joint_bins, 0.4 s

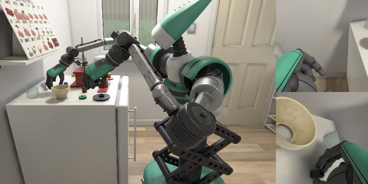R joints -39 138 47 76 113 -39 -11, 717 -265 876, 12 -17 -98, 85 53 1, 18, tips 15 30 124, 24 64 126, 6 63 126, -10 40 66, -22 39 60. L joints 92 50 -44 125 68 -92 79, 519 98 991, 7 -42 -91, -99 -13 -1, 18, tips 15 -23 124, 15 -70 126, 7 -43 74, -10 -40 66, -22 -39 60. Torso joints 115. Base. Camera 539 794 1219, -25 -90 -35, -96 27 2

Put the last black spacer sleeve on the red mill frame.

128 128 128 128 128 128 128 0 128 131 128 128 123 128 128 123 128 128 128 128 128 128 128 128 128 128 128 128 128 128 50 128 128 128 128 128 128 128 128 128 128 128 128 128 128 128 128 128 128 128
